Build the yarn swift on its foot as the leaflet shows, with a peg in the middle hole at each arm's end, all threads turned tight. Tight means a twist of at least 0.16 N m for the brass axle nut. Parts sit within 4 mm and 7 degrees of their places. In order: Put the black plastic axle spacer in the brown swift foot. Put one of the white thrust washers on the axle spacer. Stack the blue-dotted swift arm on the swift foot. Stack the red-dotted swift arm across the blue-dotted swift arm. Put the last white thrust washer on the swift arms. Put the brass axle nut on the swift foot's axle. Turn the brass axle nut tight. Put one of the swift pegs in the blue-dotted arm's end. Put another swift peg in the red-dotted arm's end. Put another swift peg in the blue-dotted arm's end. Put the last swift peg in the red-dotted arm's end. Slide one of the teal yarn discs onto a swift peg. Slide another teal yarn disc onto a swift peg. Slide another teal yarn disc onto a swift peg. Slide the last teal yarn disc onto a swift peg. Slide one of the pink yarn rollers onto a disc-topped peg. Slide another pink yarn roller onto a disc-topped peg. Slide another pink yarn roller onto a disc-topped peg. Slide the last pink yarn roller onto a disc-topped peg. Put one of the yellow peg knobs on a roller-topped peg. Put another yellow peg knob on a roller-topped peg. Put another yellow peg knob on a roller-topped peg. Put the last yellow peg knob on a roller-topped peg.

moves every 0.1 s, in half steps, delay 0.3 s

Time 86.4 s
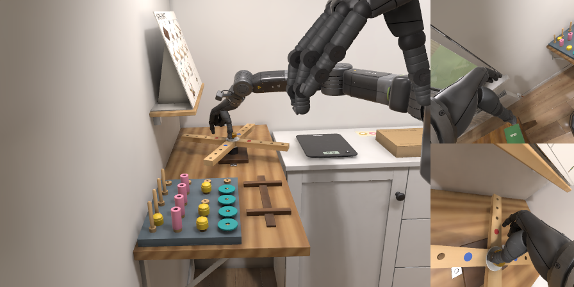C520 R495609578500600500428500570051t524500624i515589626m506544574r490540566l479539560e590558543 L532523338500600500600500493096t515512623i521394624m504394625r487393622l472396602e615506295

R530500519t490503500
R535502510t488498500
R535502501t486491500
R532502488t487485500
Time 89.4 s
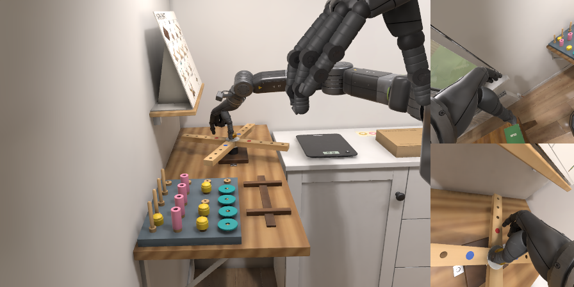C520 R496610576500600500429500570053t519499624i515589626m506544574r490540566l479539560e591557544 L532523338500600500600500493096t515512623i521394624m504394625r487393622l472396602e615506295

R504500520t489508499
R510500521t488505499
R513500521t487502499
R514500520t486498499
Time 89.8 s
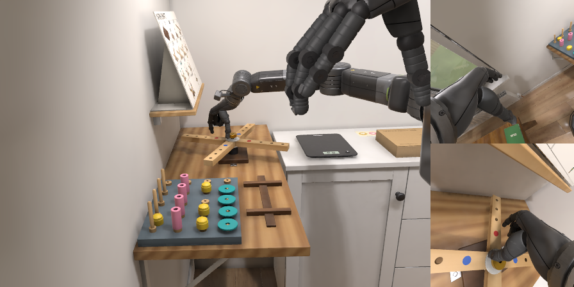C520 R494609578500600500429500570046t521505625i515589626m506544574r490540566l479539560e589557543 L532523338500600500600500493096t515512623i521394624m504394625r487393622l472396602e615506295

R516500513t488493499
R516500507t492490499
R515500503t497488500
R514500501t500488500
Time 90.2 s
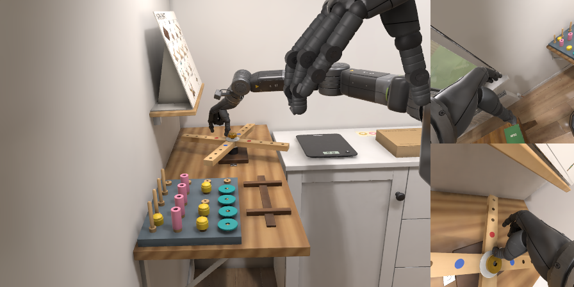C520 R495609582500600500429500570036t514515624i515589626m506544574r490540566l479539560e589557543 L531523339500600500600500493096t515512623i521394624m504394625r487393622l472396602e615506295

R513498497t503490500
R513498494t505492500
R512498492t507494500
R512498490t509494500
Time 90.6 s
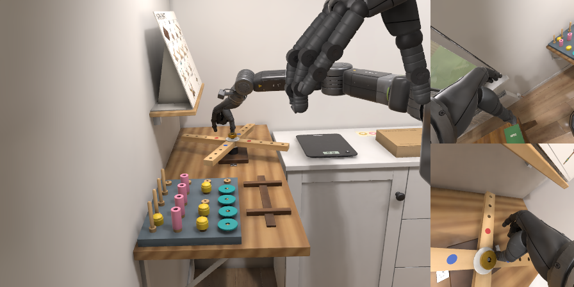C520 R498610584500600500429500570044t505507624i515589626m506544574r490540566l479539560e591557544 L532522339500600500600500492096t515512623i521394624m504394625r487393622l472396602e615506295

R509496489t510497500
R505496485t511498500
R503496482t510499500
R502496480t511499501
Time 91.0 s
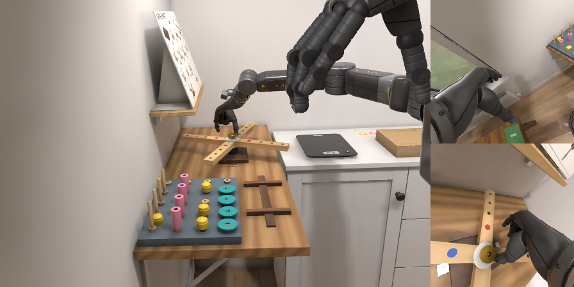C520 R501610583500600500428500570050t508501624i515589626m506544574r490540566l479539560e595557546 L532522339500600500600500492096t515512623i521394624m504394625r487393622l472396602e615506295

R499496483t511500501
R494496481t511502501
R490496482
R487496482t508506501
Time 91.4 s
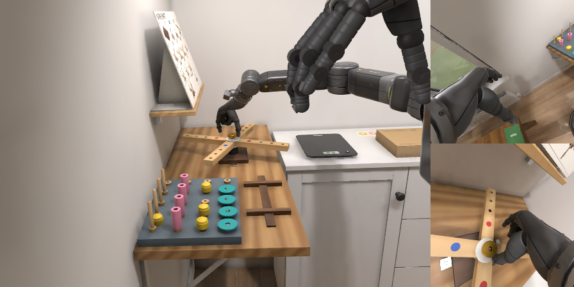C520 R503610581500600500428500570052t512499624i515589626m506544574r490540566l479539560e597557546 L532522339500600500600500492096t515512623i521394624m504394625r487393622l472396602e615506295

R486496483t507508501
R484496487t506510501
R482496489t507511501
R481496493t505513501
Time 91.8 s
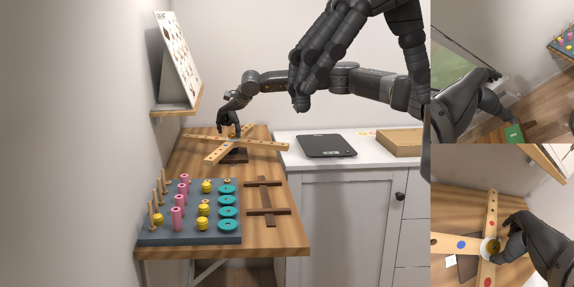C520 R502610579501600500428500570054t515497624i515589626m506544574r490540566l479539560e597557546 L532522339500600500600500493096t515512623i521394624m504394625r487393622l472396602e615506295

R480496496t504514501
R482496500t502515500
R484498503t499515500
R487498509t496512500
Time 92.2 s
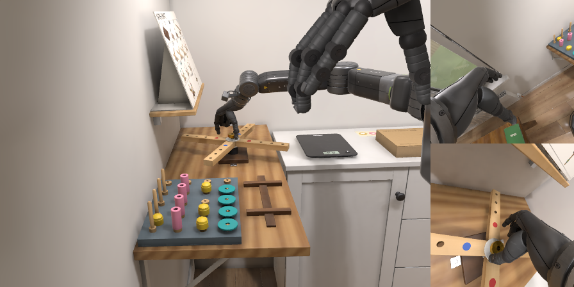C520 R500610576500600500428500570054t519497624i515589626m506544574r490540566l479539560e595557546 L532522338500600500600500493096t515512623i521394624m504394625r487393622l472396602e615506295

R489498509t493508500
R493498511t492504500
R496498514t491501500
R499500517t492499500
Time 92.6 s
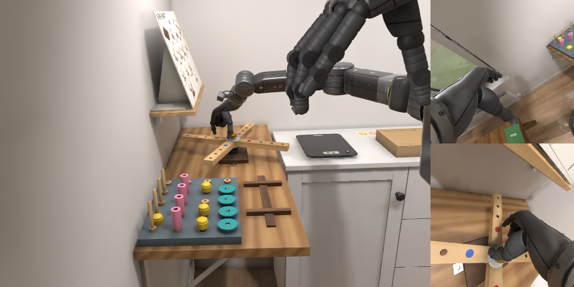C520 R496610576500600500429500570041t523510624i515589626m506544574r490540566l479539560e591557544 L532523338500600500600500493096t515512623i521394624m504394625r487393622l472396602e615506295

R501500517t492496500
R506500516t491495500
R509500516t491493500
R511502517t491491500
